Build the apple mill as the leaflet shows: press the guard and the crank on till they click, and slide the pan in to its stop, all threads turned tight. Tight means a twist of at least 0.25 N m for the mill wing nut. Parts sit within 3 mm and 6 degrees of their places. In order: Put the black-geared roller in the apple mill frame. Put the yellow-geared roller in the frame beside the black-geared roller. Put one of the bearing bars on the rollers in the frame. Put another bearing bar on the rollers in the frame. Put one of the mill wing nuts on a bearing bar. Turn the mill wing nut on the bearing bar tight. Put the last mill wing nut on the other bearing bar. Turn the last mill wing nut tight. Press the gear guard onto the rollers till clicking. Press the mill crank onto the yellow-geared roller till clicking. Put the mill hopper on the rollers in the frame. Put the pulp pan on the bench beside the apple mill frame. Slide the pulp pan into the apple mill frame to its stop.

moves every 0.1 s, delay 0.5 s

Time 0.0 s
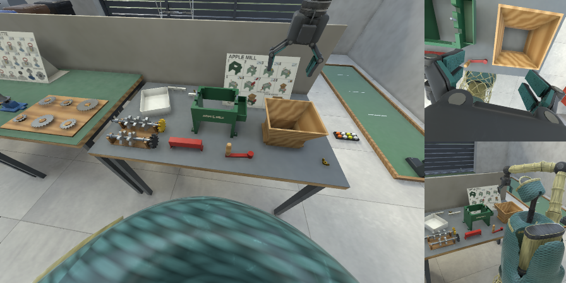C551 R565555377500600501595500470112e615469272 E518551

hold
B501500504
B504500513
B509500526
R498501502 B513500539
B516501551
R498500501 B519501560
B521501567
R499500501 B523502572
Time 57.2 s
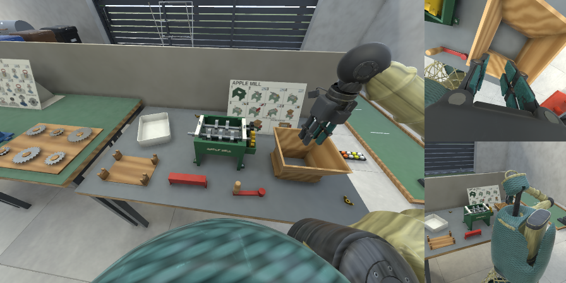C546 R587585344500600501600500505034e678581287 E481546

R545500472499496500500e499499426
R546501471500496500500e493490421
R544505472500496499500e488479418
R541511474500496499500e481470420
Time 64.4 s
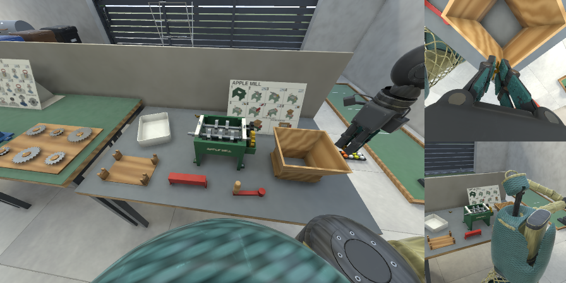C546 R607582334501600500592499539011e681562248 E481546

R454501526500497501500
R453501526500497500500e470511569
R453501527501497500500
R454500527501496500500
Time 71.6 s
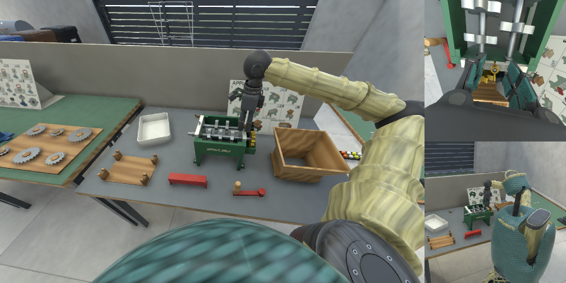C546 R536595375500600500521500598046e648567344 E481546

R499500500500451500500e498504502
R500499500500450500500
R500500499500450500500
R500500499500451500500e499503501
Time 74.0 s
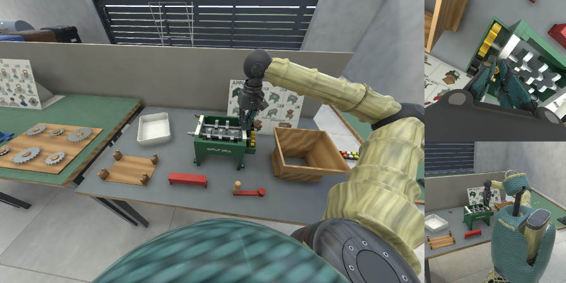C546 R536595375500600500400500493010e648569345 E481546

R501499500500551499500
R501499500500551499500
R501499500500551499500e499497500
R501499501500552499500
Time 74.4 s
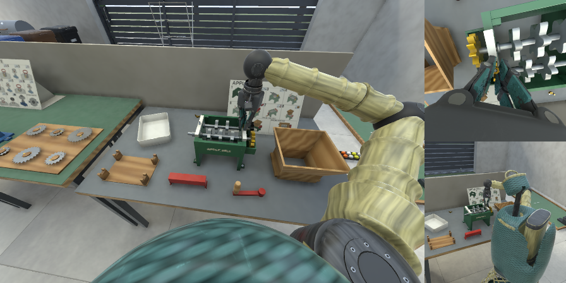C546 R536595375500600500423500564010e648568345 E481546

R500499501500551499500
R501499501500551499500e500498500
R501499500500551499500
R501499500500551499500
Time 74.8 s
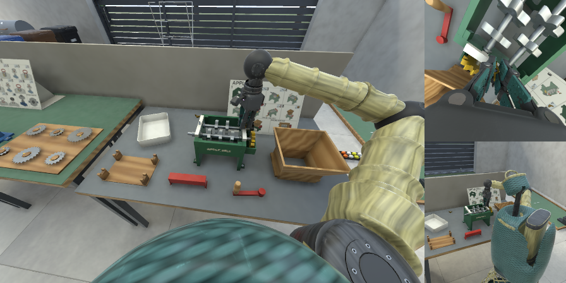C546 R536595375499600500487500599010e648567344 E481546

R501499501500551499500e498498501
R501499501500552499500
R501499501500551499500
R501499501500551499500e498498501
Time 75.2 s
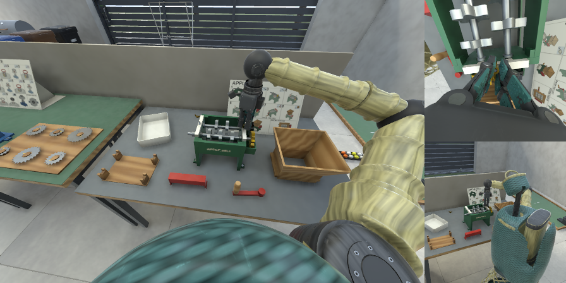C546 R536595375499600500559500581010e649566344 E481546

R501499501500551499500
R501499501500552499500
R501499501500552499500e500497500
R501499501500551499500
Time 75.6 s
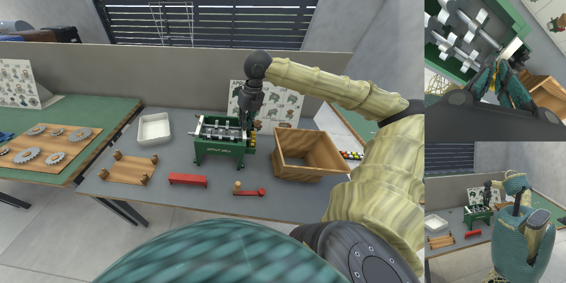C546 R536595375499600500598501517010e649565344 E481546

R501499501500551499500e500497500
R501499501500551499500
R501499501500548499500e500498500
R501499500500530500500
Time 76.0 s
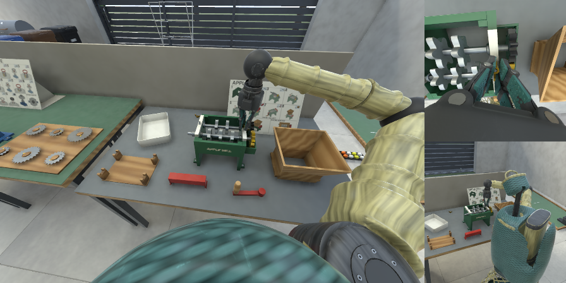C546 R536595375500600500583500445010e649563343 E481546

R501499500500511500500
R501499500500503499500
hold
hold
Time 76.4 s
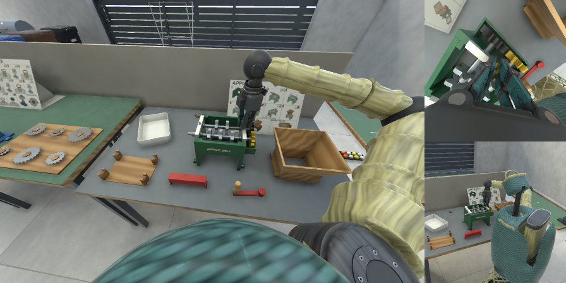C546 R536595375500600500523500403010e649562343 E481546

R501499501500500500536
R501499501500496500500
R501499500500479499500
R499499499500461499500e498503503
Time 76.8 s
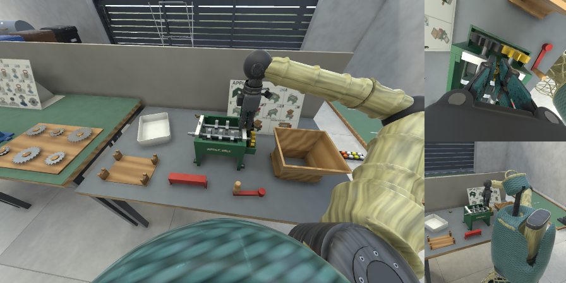C546 R536595375500600500497500400010e649562343 E481546

R499500499500452500500
R499500500500450500500
R500499500500451500500e499502501
R499499500499450500500
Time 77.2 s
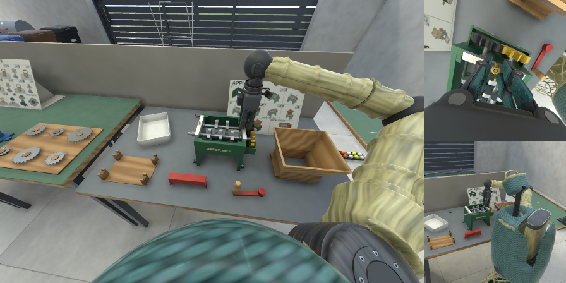C546 R536595376500600500499500400033e649562343 E481546

R499500500499450500500e501505501
R500500499500450500500
R500500499500450500500
R499499500500451500500e500502501
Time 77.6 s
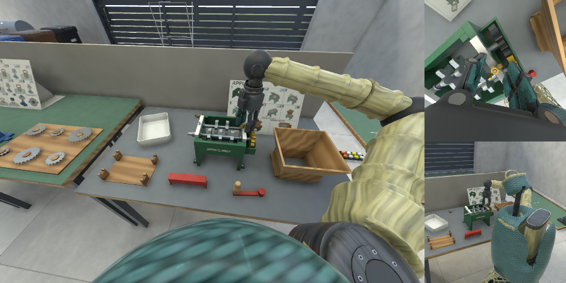C546 R536595375500600500561500421046e649563343 E481546

R499500500500451500500
R500500500500450500500e500506501
R500499499500451500500
R499500499499451500500
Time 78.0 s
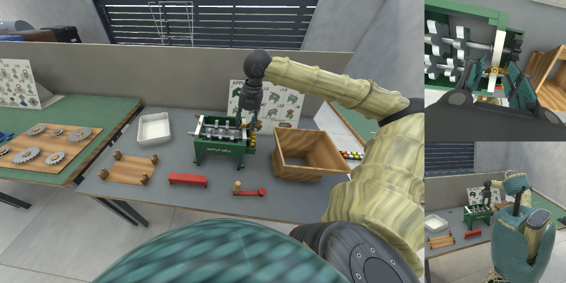C546 R536595375500600500599500485046e648564344 E481546

R499500500499450500500
R499500500500450500500e500504501
R500499499500450501500
R500500499500450500500
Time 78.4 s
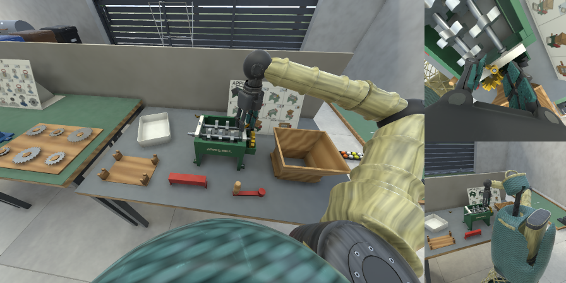C546 R536595376500600500582500557046e648566344 E481546

R499499500500451500500e499505502
R499499500500451500500
R500500500500450500500
R500500500500450500500e501502500
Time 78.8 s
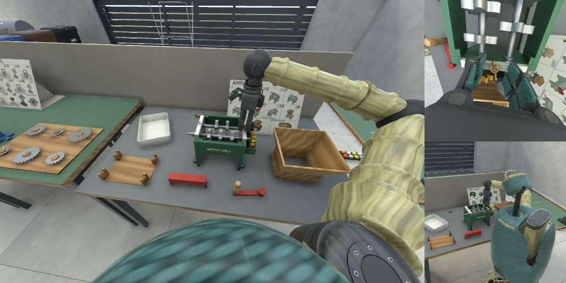C546 R536595376500600500521500598046e648566344 E481546

R499500499500450500500
R499500500499451500500e499505502
R500500500499450500500
R500500500500450501500
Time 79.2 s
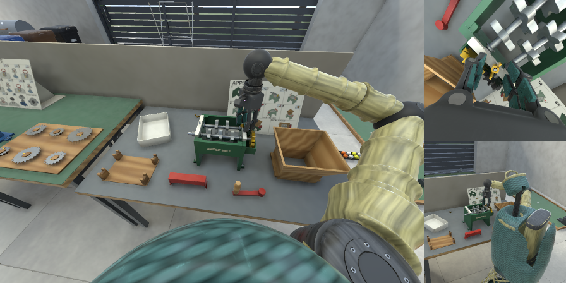C546 R536595375500600500448500586046e648568345 E481546

R499499499500451501500e500502500
R499499499500451500500
R499500500500451500500e498504502
R499500500500450500500
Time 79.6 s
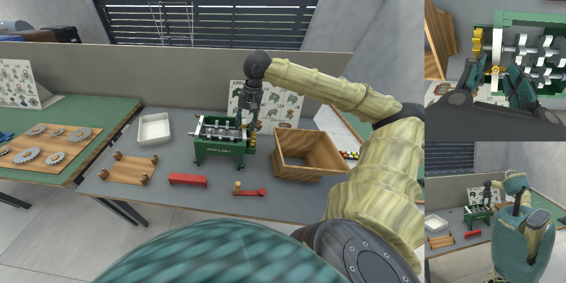C546 R536595375500600500404500527046e648569345 E481546

R500500500500450500500
R500499500500461500460
R499499499500482500460e500504501
R499500499500506500460
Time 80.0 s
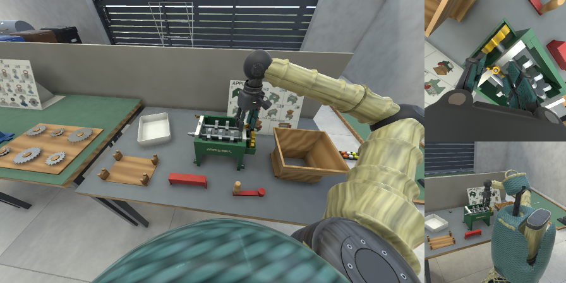C546 R536595375500600500411500454046e648570345 E481546

R500501500500531500500
R501500501500546500500
R500500501500551499500e501499500
R500500500500552499500
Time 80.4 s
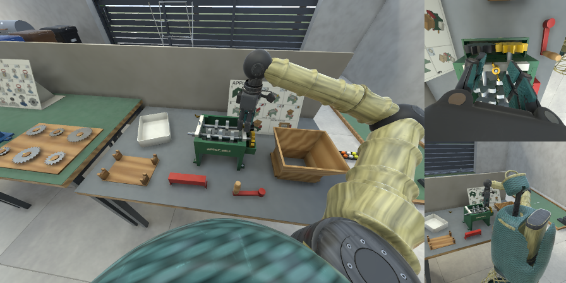C546 R536595375500600500462500407041e647570345 E481546

R500500500501551500500
R501500500501551499500e501498499
R501500500500551499500
R501500501500551499500
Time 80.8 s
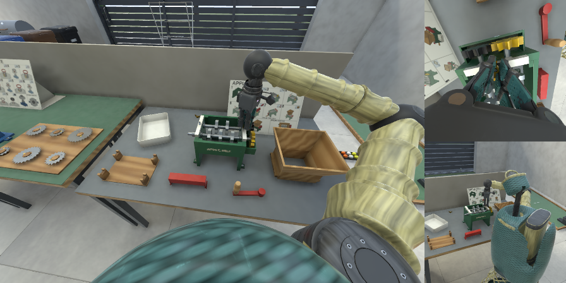C546 R536595375500600500433500426010e648570345 E481546

R500500501500551499500e501499500
R501500501500551499500
R501500500500551499500
R501500500500551499500e501498499
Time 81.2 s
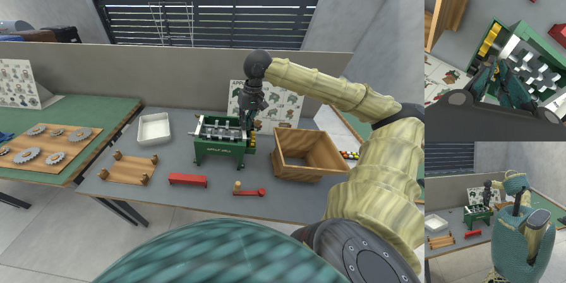C546 R536595375500600500400500493010e648569345 E481546

R501500500500551499500
R501500501500551499500e500499500
R501500501500551499500
R501500501500551499500
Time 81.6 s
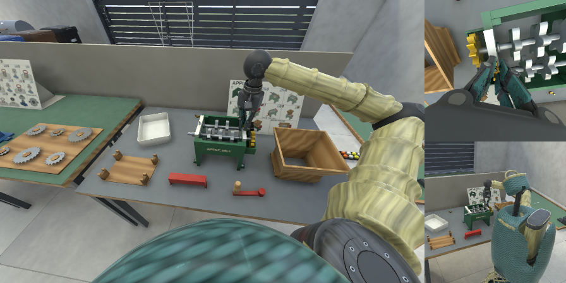C546 R536595375500600500423500564010e648568345 E481546

R501499500500551499500e500498500
R501499500500552499500
R501499501500551499500
R501499501500551499500e498498501
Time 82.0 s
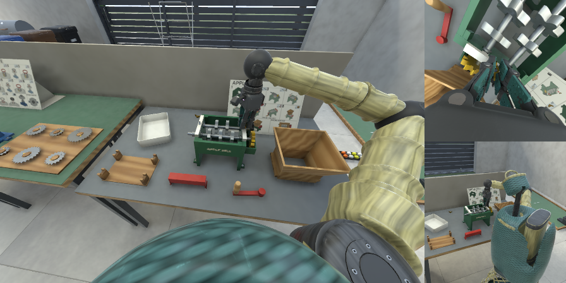C546 R536595375499600500488500599010e648567344 E481546

R501499501500551499500
R501499501500551499500
R501499501500552499500e498498501
R501499501500551499500
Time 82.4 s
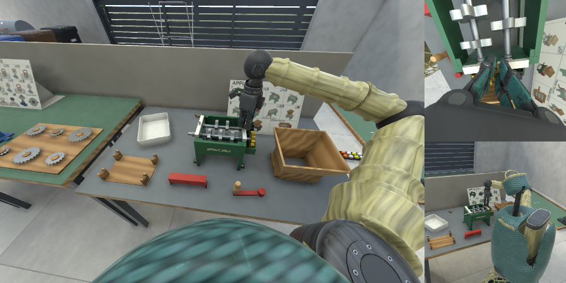C546 R536595375499600500560500580010e649566344 E481546

R501499501500551499500
R501499501500551499500e500498500
R501499501500552499500
R501499501500551499500
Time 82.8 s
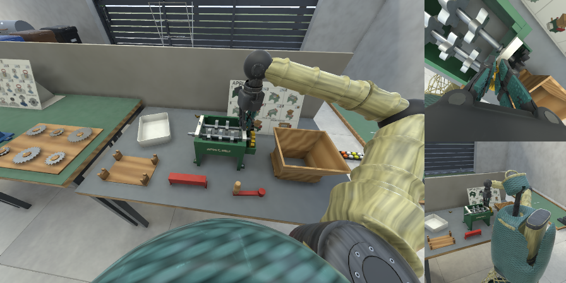C546 R536595375499600500598500518010e649565344 E481546

R501499501500551499500e500497500
R501499501500551499500
R501499500500548499500
R501499500500530499500
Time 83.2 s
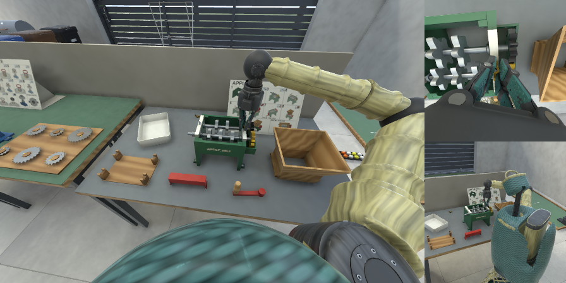C546 R536595375500600500583500445010e649564344 E481546

R501499500500511499500
hold
hold
R501499501500501500536
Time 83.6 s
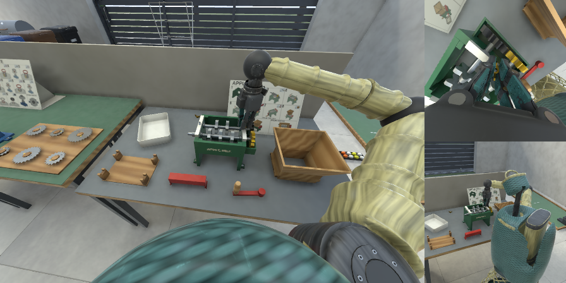C546 R536595375500600500523500403010e649563343 E481546

R501499501500497500500e499504501
R501499500500479499500e499504502
R499500499500460499500
R499499499500452500500
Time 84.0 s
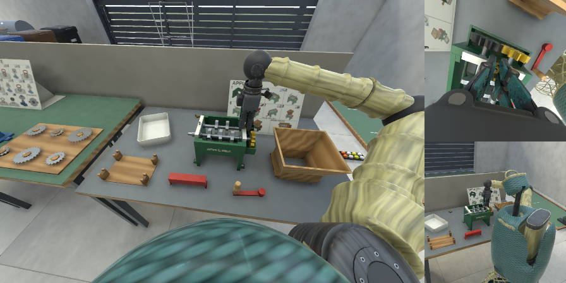C546 R536595375500600500497500400010e649562343 E481546

R499499500500450500500e500503501
R500500500500451500500
R500501500499451500500e500505501
R499499499499450500500
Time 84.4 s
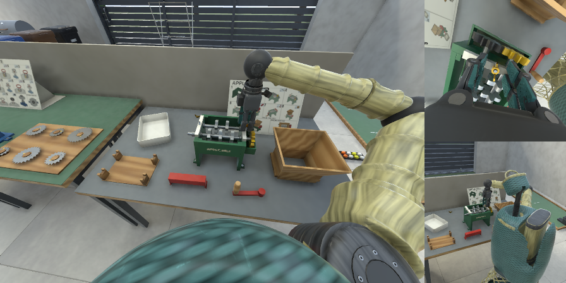C546 R536595375500600500510500401046e649563343 E481546

R499499499500450500500
R499500500500450500500e500503501
R500500500500450500500
R500500500500450500500
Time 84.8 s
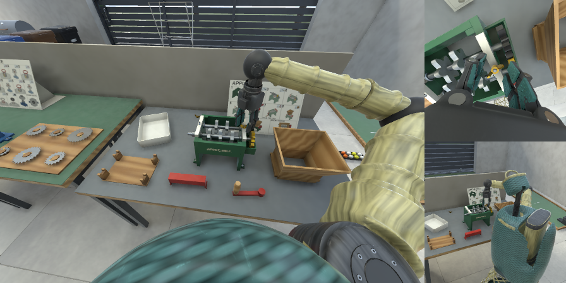C546 R536595375500600500575500433046e649564343 E481546

R500499499500450500500e499503501
R499499499500451500500
R499500500499451500500
R499500500499450500500e499505502
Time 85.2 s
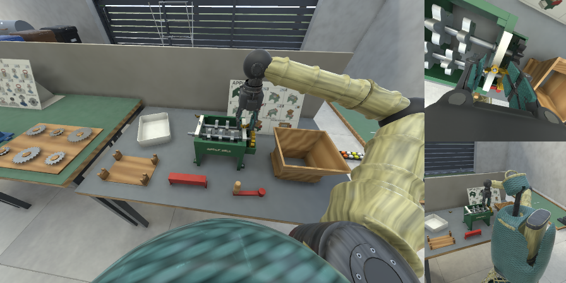C546 R536595375500600500600500503046e648565344 E481546

R499500500500450501500
R500500500500450501500
R500499499500451500500e499502501
R499499499500451500500
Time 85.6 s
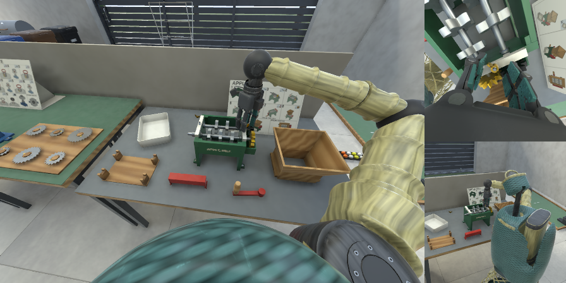C546 R536595375500600500571500571046e648566344 E481546

R499500500500450500500
R500500500500450500500e500504501
R500500499500450500500
R499500500500451500500
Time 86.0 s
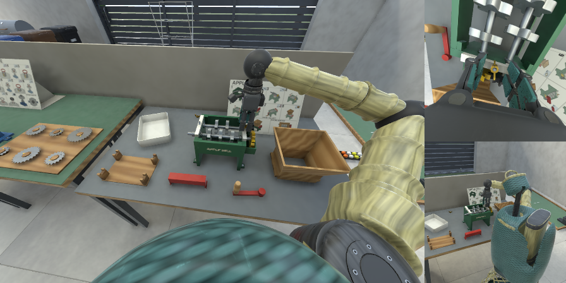C546 R536595375500600500502500600046e648567344 E481546

R499500500500451500500e500504501
R500499500500450500500
R500500500500450500500
R499499500500450500500e498503502
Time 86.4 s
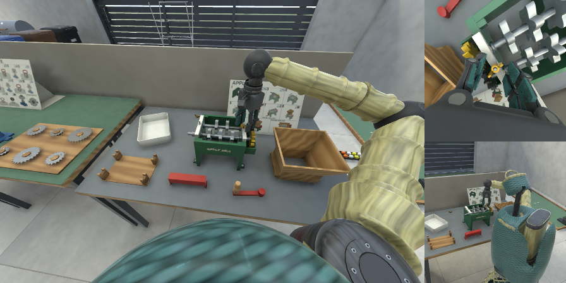C546 R536595375500600500433500574046e648568345 E481546

R499499499500451500500
R499500500499451500500
R500500500499450500500e500504501
R500500499500450501500
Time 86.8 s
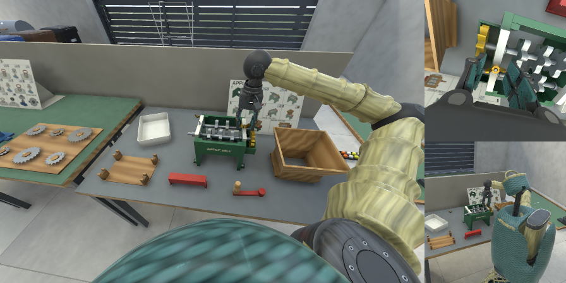C546 R536595375500600500400500508046e648569345 E481546

R499500499500461501460
R499499500500481500460
R499500500500507499460e499503502
R500500500500531499475
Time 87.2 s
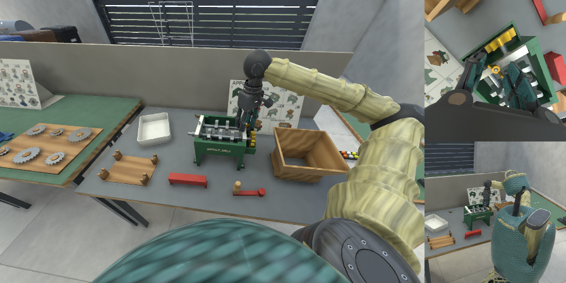C546 R536595375500600500422500438046e647570345 E481546

R501500500500546500500
R501500500501550500500e501497498
R500500500501551500500
R500500501500551500500e501498499
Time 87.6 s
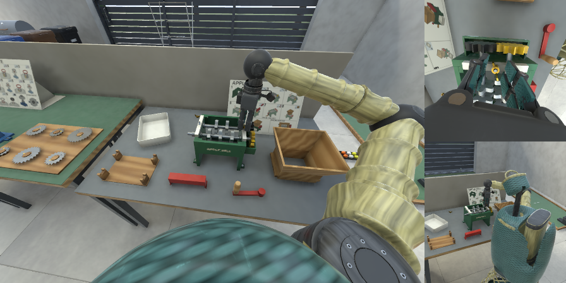C546 R536595375500600500466500406025e647571346 E481546

R500500501500551500500
R501500501500551499500e499498500
R501500500500551499500
R501500500500551499500
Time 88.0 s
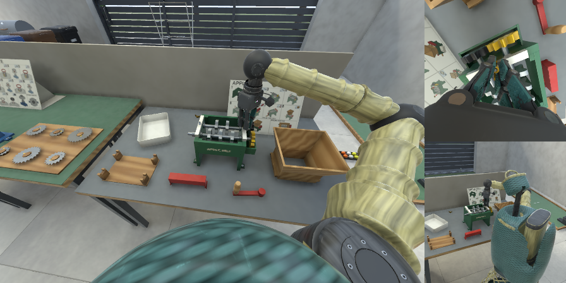C546 R536595375500600500420500440010e648570346 E481546

R501500500500551499500e500499500
R501500500500551499500
R500500501500551499500
R500500501500551499500e500497500
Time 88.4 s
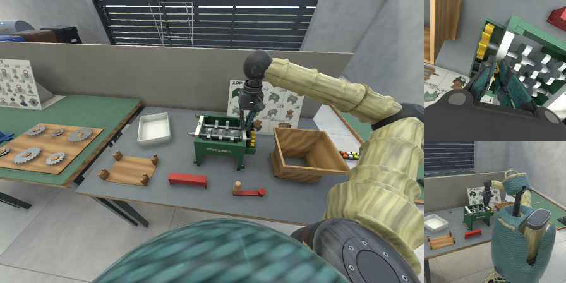C546 R536595375500600500401500512010e648569345 E481546

R501500501500551499500
R501499500500551499500e499497500
R501499500500551499500
R501499500500551499500e498499501
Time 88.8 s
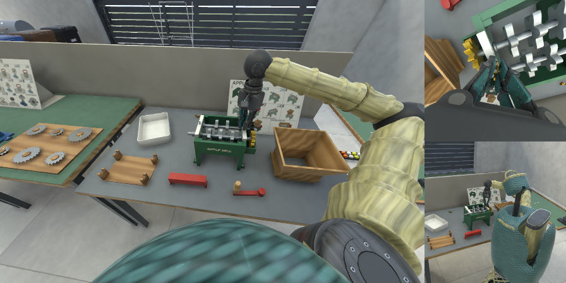C546 R536595375499600500437500577010e648568345 E481546

R501499501500551499500
R500499501500551499500
R500499501500551498500e500496501
R501499501500551499500
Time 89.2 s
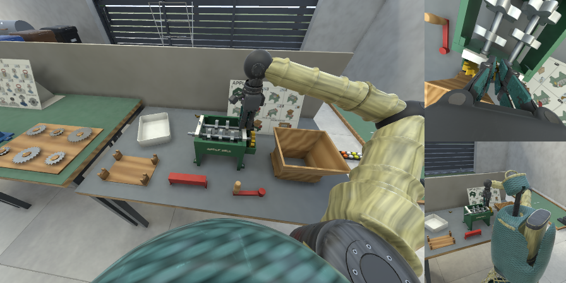C546 R536595375499600500507500600010e649567344 E481546

R501499500500551499500e500499500
R501499500500551499500
R501499501500551499500
R501499501500551499500e499496500
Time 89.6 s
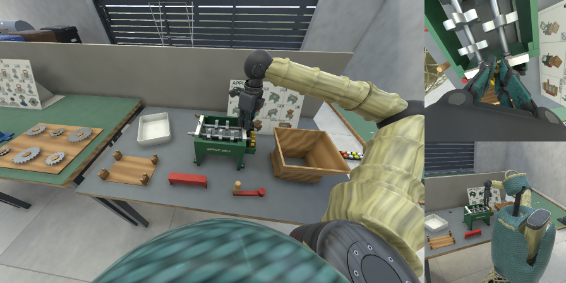C546 R536595375499600500574501568010e649566344 E481546

R501499501500550499500
R501499501500551499500e499500501
R501499500500551499500
R501499500500551499500
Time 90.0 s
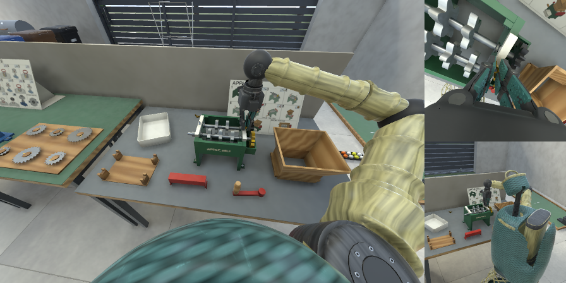C546 R536595375500600500600500498010e649565344 E481546

R501499500500551499500
R501499501500547499500e500498500
R501499501500529499500
R501499500500511499500
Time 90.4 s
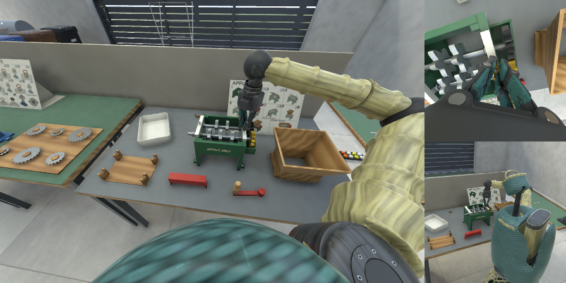C546 R536595375500600500571500430010e649564344 E481546

hold
hold
R501499500500500499536
R501499500500496499500
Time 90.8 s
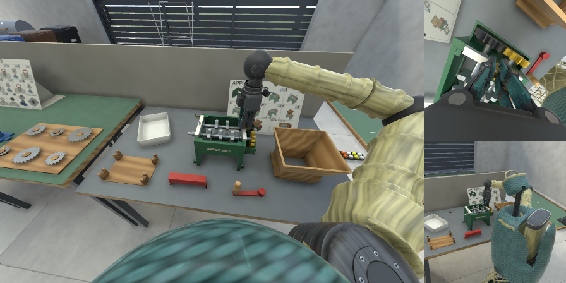C546 R536595375500600500505500400010e649563343 E481546

R501499500500479499500
R499499500500460500500e498502502
R499499500500452500500
R499500500500450500500
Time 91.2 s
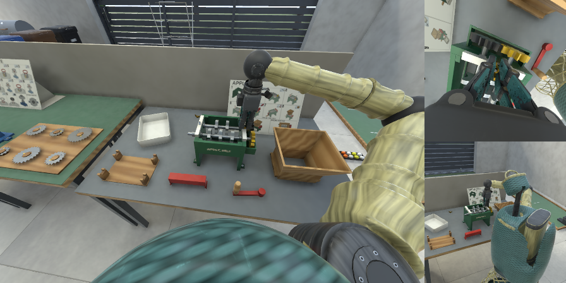C546 R536595375500600500496500400010e649563343 E481546

R500500500500450500500e499503501
R500500499500451500500
R500500499499451500500e500505501
R499499500499450500500
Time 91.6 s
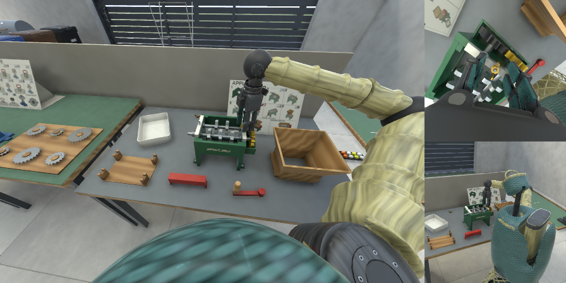C546 R536595375500600500536500407046e649563343 E481546

R499500500500450500500
R499500500500451500500e500503501
R500499499500450500500
R500500500500450500500
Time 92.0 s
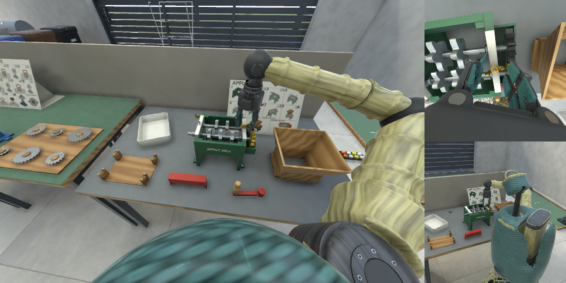C546 R536595375500600500590500457046e649564343 E481546

R499500500500450500500e500503501
R499499499500451500500
R499500499500451500500e500505501
R500500500500450500500
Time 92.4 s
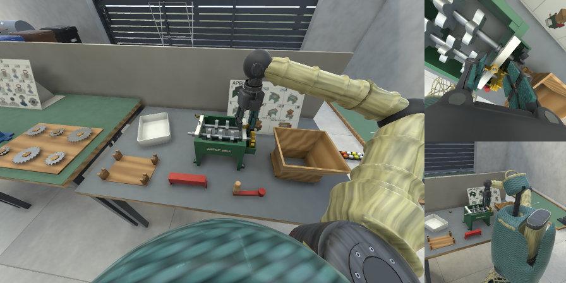C546 R536595376500600500595500531046e648565344 E481546

R500500500499450500500
R499499500499451500500e499504502
R499499499500451500500
R500500500500451500500
